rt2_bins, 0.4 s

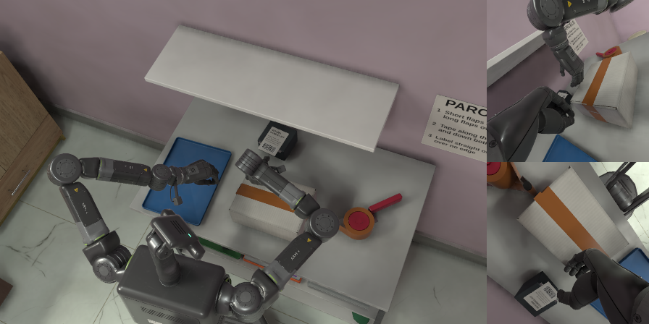R 575 -121 175, 83 3 -56, -56 -5 -83, 38, tips 15 20 124, 21 73 125, 4 73 125, -12 74 122, -28 76 109. L 466 48 172, 22 -26 -94, -61 71 -34, 0, tips 15 -44 124, 21 -55 125, 4 -50 125, -13 -51 122, -28 -53 110. Base. Camera -293 -512 1856, 44 25 -86, 30 -95 -11

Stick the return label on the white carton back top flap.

0 174 149 119 129 138 96 154 128 128 128 128 128 128 128 128 128 128 128 128 128 128 128 128 128 128 128 128 128 255 128 128 128 128 128 128 128 128 128 128 128 128 128 128 128 128 128 128
